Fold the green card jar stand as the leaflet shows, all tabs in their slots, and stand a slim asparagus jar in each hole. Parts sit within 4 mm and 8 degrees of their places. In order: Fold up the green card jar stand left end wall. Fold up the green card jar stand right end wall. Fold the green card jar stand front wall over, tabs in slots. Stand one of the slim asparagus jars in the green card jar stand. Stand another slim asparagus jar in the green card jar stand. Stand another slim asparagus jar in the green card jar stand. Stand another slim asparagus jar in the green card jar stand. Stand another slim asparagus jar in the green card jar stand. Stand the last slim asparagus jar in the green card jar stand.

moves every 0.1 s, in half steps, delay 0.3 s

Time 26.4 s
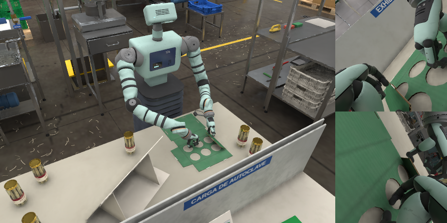C537 R538769518510598482587500550006t514525591i515550592m505538553e451706538 L565759531509591460479541589031t513490591i513430592m505464562e562735643

Lt500501500e498498495
hold
hold
hold
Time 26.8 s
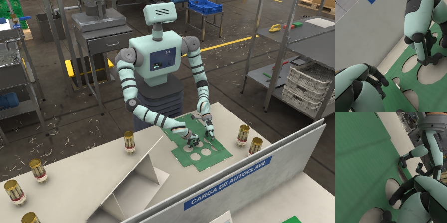C537 R538769518510598482586500550006t514526591i515550592m505538553e451706538 L563764530510594468471534589031t514490591i513430592m505464562e560734639

Lt500502501
hold
hold
Lt499502500
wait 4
Lt499503500
hold
hold
L501502503
hold
hold
Rt503520488i504482487m500500499 Lt500503500
Rt503516491i503485490
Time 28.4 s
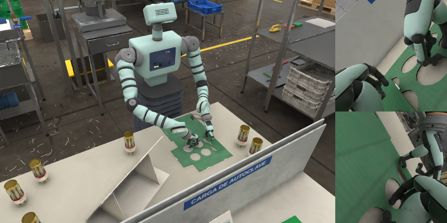C537 R538769518510598482586500550006t514526591i515550592m505538553e451706538 L563764530510594468471534589032t512491591i513430592m505464562e560734639

Rt503514493i503487492
Rt502512494i502488493
Rt502511495i502489494
Rt502510496i502490495
Ri502491495
Rt502509496 L501500503499498497500t500503500
Ri502492496 L506488507496496498500e508500506
Ri501492496 L510474511493492497500e513500510
L518466515495490498500e511500509
Rt501508497 L524468515498488499500e507500508
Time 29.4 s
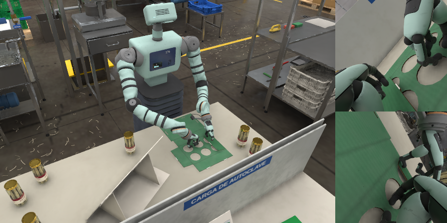C537 R539769518510598482586500550006t514525591i516550592m505538552e451706538 L563764530511594468470534589032t513492591i513430592m505464562e560734639

L529474518498486499500e503500508
L533478519498486499500t501500499
Ri501493497 L534478517500486500500t501499500
L530476516500486500500t500498500
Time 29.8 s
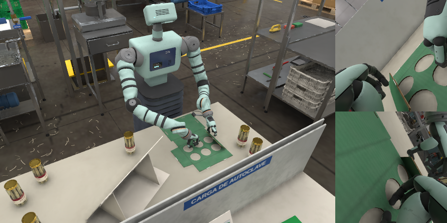C537 R539769518510598482586500550006t514525591i515550592m505538552e451706538 L567757533515593466463537585034t512493591i513430592m505464562e562734641

L519470511500486500500
L505466504501486498500e495498487
L484476493501486498500t500499500e496494474
L468490483500486500500e490494469
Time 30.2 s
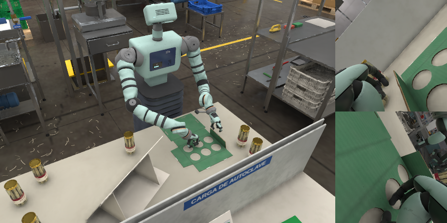C537 R539769518510598482586500550006t514525591i515550592m505538552e451706538 L574752537518593467454537581033t513492591i513430592m505464562e562735643

L468504483500486500500e489494471
L476516489500488500500e496494479
L490524498e510494492
L505528504500498500500e516496503
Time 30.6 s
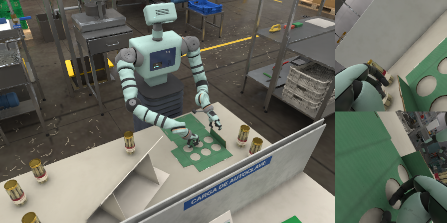C537 R539769518510598482586500550006t514525591i515550592m505538552e451706538 L571749535522593470446537575032t513491591i513430592m505464562e560734639

L510516507
L512504508
L508498506
L506496505
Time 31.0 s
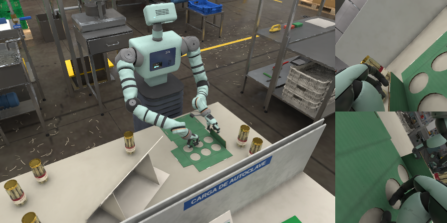C537 R539769518510598482586500550006t514525591i515550592m505538552e451706538 L569755534523593471442537573032t513491591i513430592m505464562e561733637

hold
hold
hold
hold
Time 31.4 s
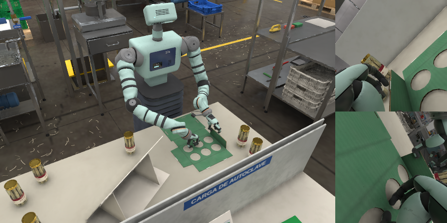C537 R539769518510598482586500550006t514525591i515550592m505538552e451706538 L571755535523593471442537573032t513491591i513430592m505464562e562733638

hold
hold
hold
L502498501
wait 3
Rt501504498i501496498 L490482498
R497498501t500499500i500499500 L482466492500502500500
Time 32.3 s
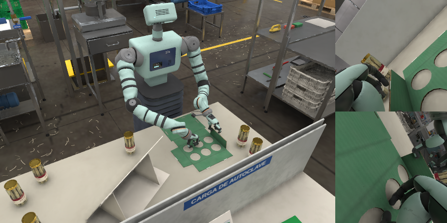C537 R539769518510598482586500550006t514525591i515550592m505538552e451706538 L571755535523593471442537573032t513491591i513430592m505464562e563733638

Ri500501500 L482462487501506498500
R499496502t500498500i500502500 L486462487503510497500
Rt500497500i500503500 L493476492
Rt499496500i499504500 L496490498500502500500
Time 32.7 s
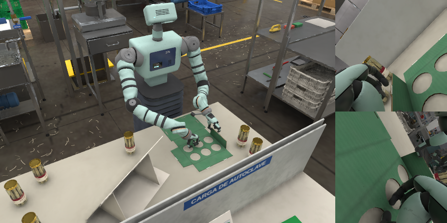C537 R539769518510598482586500550006t514525591i515550592m505538552e450706538 L570751534523593471443537573032t513491591i513430592m505464562e561733636

Rt499492500i498510500m500499504
Rt499488500i498514500m500498506
Rt499488501i498515500m500499507
R499492502t499493500m500500505 L500492496501508498500t501494499i501506500
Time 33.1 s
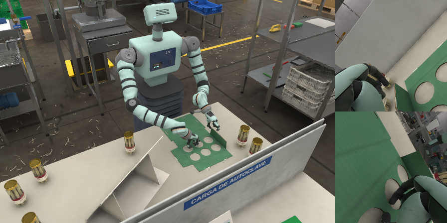C537 R539769518510598482586500550011t514522591i515552591m505538552e450706538 L568747532523593471447537576032t513491591i513430592m505464562e562732634

R499484502m500501504 L498482486504522495500t501491500i501508500e534480487
R495476502501502498500m500501503 L496480480507530494500t500498500i500502499e545472483
R490470507502506496500 L497480477507534494500t500498500i500502500e548468482
R482470510502512495500 L499482478507536494500t500498500i500504500e548464480
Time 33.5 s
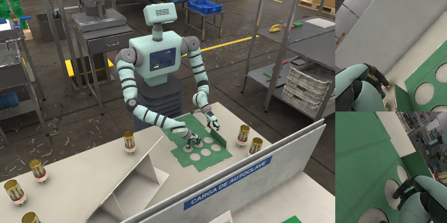C537 R539768518510598482586500550030t513509591i513568592m505536559e450706538 L568746531522593471449537578031t513490591i513431592m505464562e563732634

R474474514502520490500 L499482478507536494500
R464480517504524486500 L497482477507536494500
R459486519505528485500 L497482477510536493500t500497500
R458488521506530483500 L499480478510536493500t500499499i500503499
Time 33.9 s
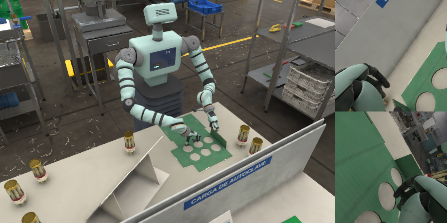C537 R537763518512598482589497546031t512509591i513569591m505537562e444704536 L567743526520594471472534590023t513485591i513436592m505464562e573725630

R457490522506530483500 L499482478507536494500i500501500
R458492521506530483500 L497488481507536494500t500499499i500502499
R460490517506530483500 L494494489507536494500i500499500
R463490510506530483500 L490504498509536495500
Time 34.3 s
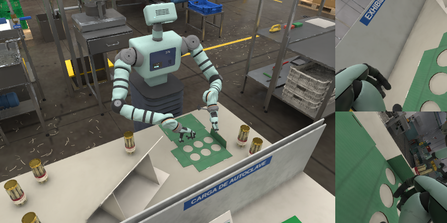C537 R528759522519597482596486526031t512509591i513569591m505537562e428706537 L567740521517595472499528596018t513482591i514440592m505464562e582716625

R466490498506530483500 L486514507509534495500
R470492484506532483500 L485520513507534494500
R473492472505532485500 L484524517507536494500
R474492464505532485500 L481528518510536493500
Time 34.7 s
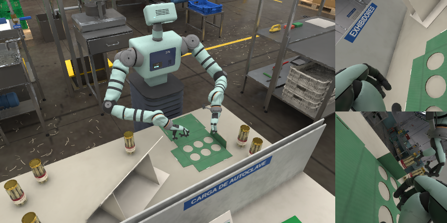C537 R519757525527594481596473502031t512509591i513569591m505537562e414713545 L566739517514596474527522594016t513481590i514441591m505464562e587707621

R475492463503532484500 L483528519510536493500
R477492463503530484500 L483526519507536494500
R477492463503530484500 L480526520507536494500
R479498469504528486500 L480528520510534493500
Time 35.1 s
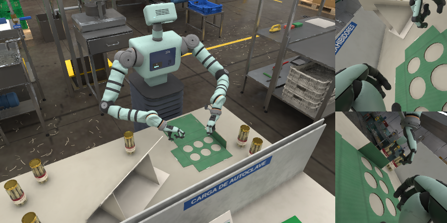C537 R514756518534592479590462478031t512509591i513569591m505537562e408720555 L562745520512596476552514584016t513481590i514441591m505464562e589704620

R483506475503524488500 L483528519510534493500
R489518482501518492500 L484530517507532494500
R493532490500510496500 L487534514506526496500
R497526497499506497500 L489538510504518495500
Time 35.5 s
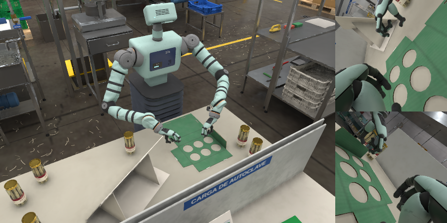C537 R509755510539588474577453458031t512509591i513569591m505537562e408727564 L557752524511597479573506568016t513481590i514441591m505464562e588703618

R497510501 L495542506502510496500
R499500502500500500500 L498532505
L498512504
hold
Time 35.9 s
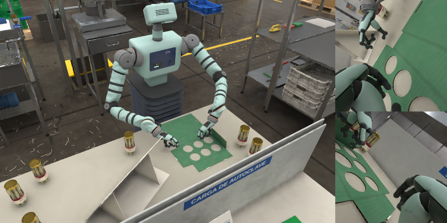C537 R507760507541587471571450450031t512509591i513569591m505537562e410731569 L554760527511598482586500552016t513481590i514441591m505464562e584705615

hold
hold
L501502503t500498500i500503500
L499506502t501500500i500500501
L499508502t500498500i500502500
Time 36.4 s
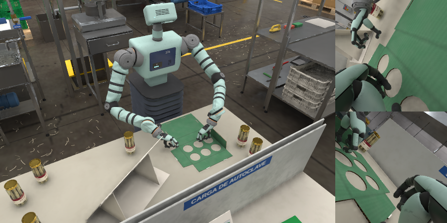C537 R507761507541587471571450450031t512509591i513569591m505537562e410731569 L554765527511598482586500550016t513481590i514441591m505464562e582707615

L499508502t501500500i500499500
L498508504
L498506504500502500500
L499506502
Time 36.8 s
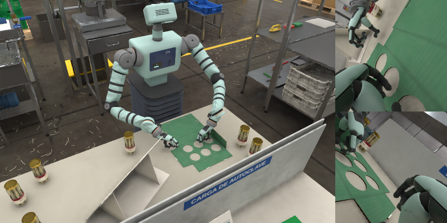C537 R507761507541587471571450450031t512509591i513569591m505537562e410731569 L554767527511598482586500550015t514480590i514442592m505464562e581708615

L499506502
L501510503
L501496503t500500501
Li500499502
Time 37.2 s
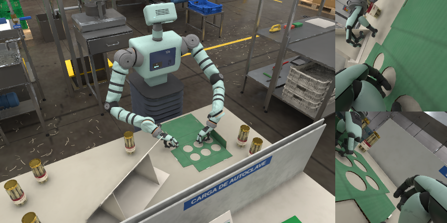C537 R507761507541587471571450450031t512509591i513569591m505537562e410731569 L554769527510598482587500550015t514480590i514442590m505464562e580708614

hold
hold
hold
Li499499501
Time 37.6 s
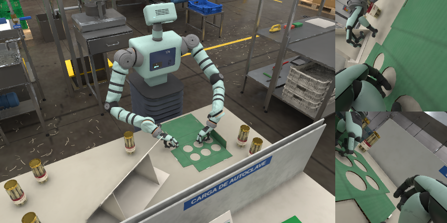C537 R507761507541587472571450450031t512509591i513569591m505537562e411731569 L554769527510598482587500550015t514480591i514442591m505464562e580708614

Lt500496500i500503501
Lt500495500i500505501
hold
L501498503t500497500i500505500
L501496503i500505500
Lt500498500i501505500
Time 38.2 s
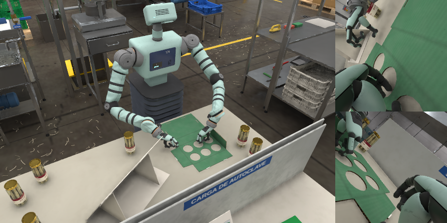C537 R507761507541587471571450450031t512509591i513569591m505537562e410731569 L554768527510598482587500550010t514477591i514444592m505464562e580708614

Lt500498500i500505500
Lt500497500
Lt500500499i500502499
Lt501498497i501504497m500500498
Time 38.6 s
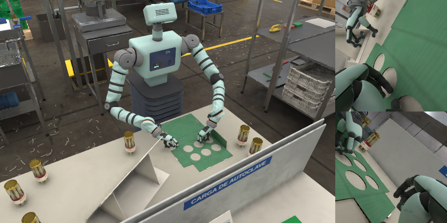C537 R507761507541587471571450450031t512509591i513569591m505537562e411731569 L554768527510598482587500550006t514474591i515449592m505464562e580708615

L499496502m500500497
Lt501496498i501505498
Lt500497499i501504499m500500497
Lm500500497
hold
L501496503
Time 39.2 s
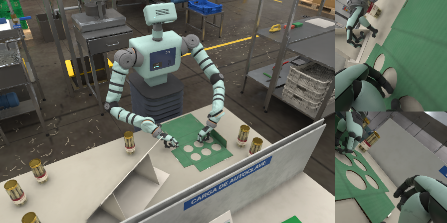C537 R507761507541587472571450450031t512509591i513569591m505537562e410731569 L554768527510598482587500550006t515475590i515450592m505463560e580708615

hold
hold
R499502502 L499486502499500502500
R499508502 L499476502498500504500
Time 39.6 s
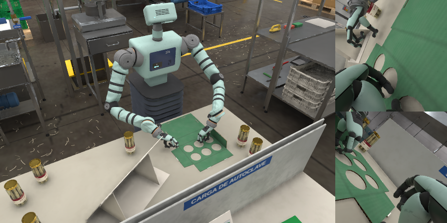C537 R507761507541587471571450450031t512509591i513569591m505537562e410731569 L554768527510598482587500550006t515475591i516451592m506463557e580708615

R498510504 L499472502498500504500
R498510504 L501472503498500504500
L501472503498500505500
L499474502498500505500
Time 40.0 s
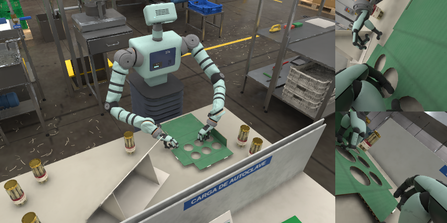C537 R507762507541587472571450450031t512509591i513569591m505537562e411731569 L554765527509598481587502550006t515475591i516451592m506463557e581708615

L499484502
hold
hold
R509498495 Lt500496498i500504497m500500501
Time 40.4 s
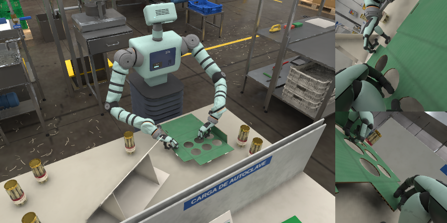C537 R507764507541587471571450450031t512509591i513569591m505537562e411731570 L554760527506598480587505550006t515475591i516451592m506463557e583706616

R518498490 Lt501492497i501507496
R520496489 Lt501489495i502511493m500499499
R521496488 Lt501489495i502510495m500500498
R519498487 Lt501490495i501509495
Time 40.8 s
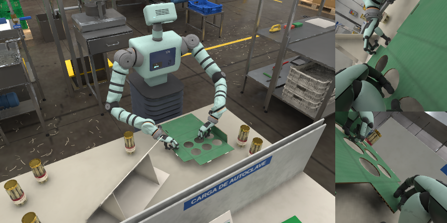C537 R508764506541587471571450450031t512509591i513569591m505537562e412731569 L554760527506598480587505550004t515474590i515451592m506463557e583706616

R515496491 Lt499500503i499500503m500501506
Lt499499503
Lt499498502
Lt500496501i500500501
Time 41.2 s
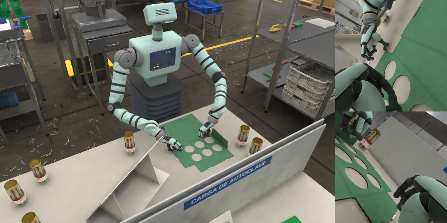C537 R513764503541587472571450450031t512509591i513569591m505537562e416731566 L554760527506598480587505550000t515467588i517458589m506463556e583706616

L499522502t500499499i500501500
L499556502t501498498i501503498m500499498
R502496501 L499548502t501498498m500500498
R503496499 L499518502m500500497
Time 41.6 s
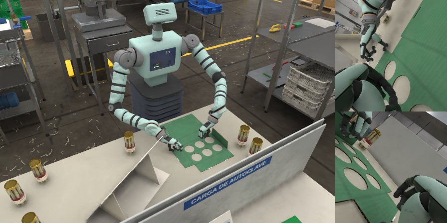C537 R513764503541587471571450450031t512509591i513569591m505537562e417731566 L554761527506598480587505549000t514466591i516457592m506464562e583706616

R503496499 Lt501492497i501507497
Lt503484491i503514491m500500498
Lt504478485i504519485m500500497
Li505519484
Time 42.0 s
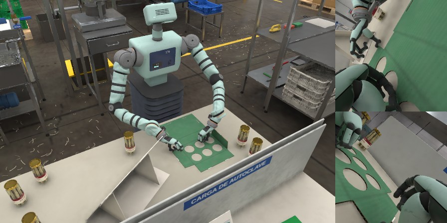C537 R514763503541587471571450450031t512509591i513569591m505537562e417731566 L554768527505598480587506550000t514467590i517458590m506464560e579709615

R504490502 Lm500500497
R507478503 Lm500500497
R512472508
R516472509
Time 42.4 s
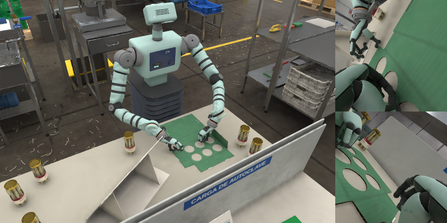C537 R514763503541587471571450450031t512509591i513569591m505537562e418731565 L554768527505598480587506550000t514466590i516458591m506464557e579709615

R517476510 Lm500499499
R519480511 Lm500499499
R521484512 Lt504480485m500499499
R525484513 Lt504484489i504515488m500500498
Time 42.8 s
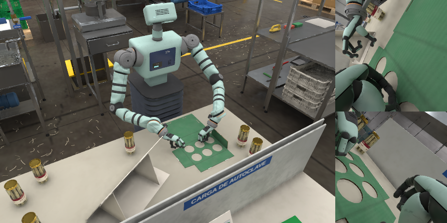C537 R517758504541587471571450450031t512509591i513569591m505537562e419731566 L554768527505598480587506550000t514466590i516458591m506464554e579709615

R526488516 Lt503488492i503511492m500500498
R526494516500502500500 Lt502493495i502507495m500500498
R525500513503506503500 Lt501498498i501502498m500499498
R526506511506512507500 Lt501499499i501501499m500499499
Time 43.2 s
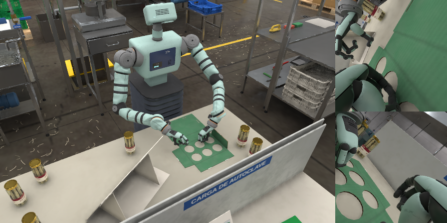C537 R522755507541587471571450450031t512509591i513569591m505537562e423733567 L554768527505598480587505550000t514466590i516458591m506463553e579709615

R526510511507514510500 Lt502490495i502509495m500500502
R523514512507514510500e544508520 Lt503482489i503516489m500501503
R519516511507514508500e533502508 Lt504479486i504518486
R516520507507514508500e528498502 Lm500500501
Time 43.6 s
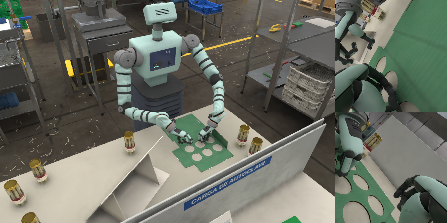C537 R527756510536589472569454444031t512509591i513569591m505537562e431735572 L554768526505598480587505550000t515467589i517458589m506462551e579710615

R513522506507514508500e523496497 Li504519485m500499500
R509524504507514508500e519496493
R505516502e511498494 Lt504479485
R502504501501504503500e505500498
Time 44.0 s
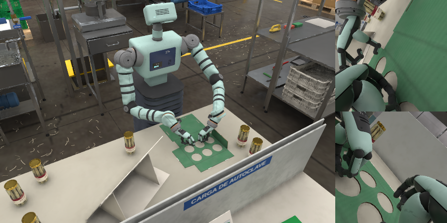C537 R531761512527592473566462435031t512509591i513569591m505537562e439736574 L554768527505598480587506550000t514466589i516458590m506463553e579709615

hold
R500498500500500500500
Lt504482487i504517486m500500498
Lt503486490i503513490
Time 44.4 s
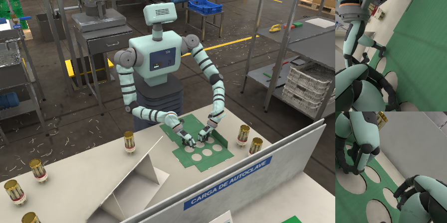C537 R532764512523594474563466430031t512509591i513569591m505537562e442736574 L554768527505598480587506550000t514465589i516458590m506462553e579710615

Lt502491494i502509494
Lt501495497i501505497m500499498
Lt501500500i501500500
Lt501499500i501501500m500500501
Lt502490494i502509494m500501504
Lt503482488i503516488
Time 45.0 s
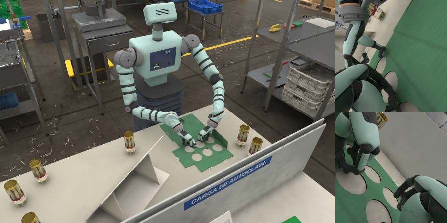C537 R532764512523594474563466430031t512509591i513569591m505537562e442736574 L554768527505598480587506550000t514466589i517458590m506461551e579710615

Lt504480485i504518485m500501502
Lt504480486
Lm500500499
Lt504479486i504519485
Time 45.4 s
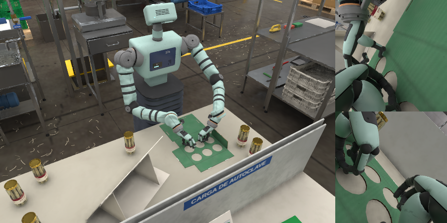C537 R532764512523594474563466430031t512509591i513569591m505537562e442736574 L554768527505598480587506550000t514466589i516458590m506462554e579710615

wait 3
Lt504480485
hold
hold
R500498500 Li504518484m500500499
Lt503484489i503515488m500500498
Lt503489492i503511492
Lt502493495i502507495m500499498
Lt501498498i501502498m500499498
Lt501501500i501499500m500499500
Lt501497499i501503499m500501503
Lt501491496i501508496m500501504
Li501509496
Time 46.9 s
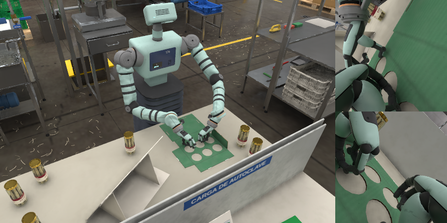C537 R532764512523594474563466430031t512509591i513569591m505537562e442736574 L554768527505598480587506550000t514466589i516458590m506462550e579710615

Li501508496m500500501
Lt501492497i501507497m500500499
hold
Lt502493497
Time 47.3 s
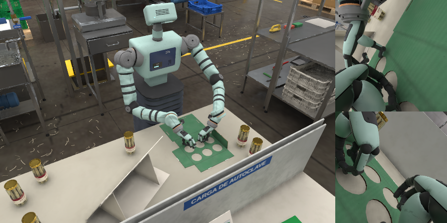C537 R532764512523594474563466430031t512509591i513569591m505537562e442736574 L554768527505598480587505550000t514466589i517458590m506462554e579710615

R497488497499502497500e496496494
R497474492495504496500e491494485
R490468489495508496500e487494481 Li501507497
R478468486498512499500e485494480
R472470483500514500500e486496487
